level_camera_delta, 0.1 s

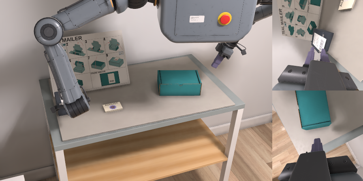R 414 861 1565, -43 90 -1, -1 0 100, 0. L -289 875 1263, -27 49 83, 15 87 -47, 24. Base. Camera 1016, 0 55 84, 100 0 0

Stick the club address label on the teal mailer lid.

R500500500 L498520498520499507500 B500500500
